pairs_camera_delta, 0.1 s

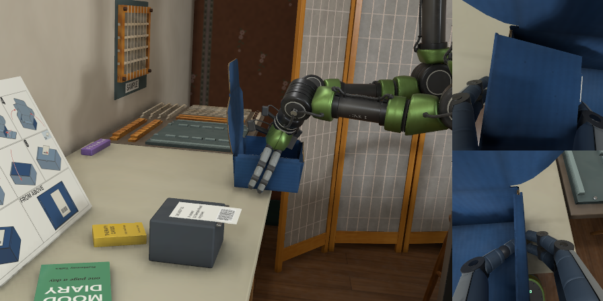R 97 18 1557, -60 74 31, 13 -29 95, 8, tips 0 -20 142, 12 5 146, -12 4 145. L 79 69 1353, -42 88 21, 10 -19 98, 118, tips 0 69 146, 12 -65 147, -12 -68 146. Base. Camera 1209, 6 -97 -24

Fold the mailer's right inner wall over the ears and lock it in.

R: position x=+0 y=-6 z=-3 rotation rx=-1.6 ry=-0.4 rz=+1.2 grip=+14 thumb thumb_x=+0 thumb_y=-10 thumb_z=+2 index index_x=+0 index_y=+11 index_z=+0 middle middle_x=+0 middle_y=+12 middle_z=+0 | L: position x=+1 y=+8 z=+1 rotation rx=-2.1 ry=-0.1 rz=-0.2 grip=-1 thumb thumb_x=+0 thumb_y=+0 thumb_z=+0 index index_x=+0 index_y=+0 index_z=+0 middle middle_x=+0 middle_y=+0 middle_z=+0 | base forward=+0 left=+0 turn_left=+0.0
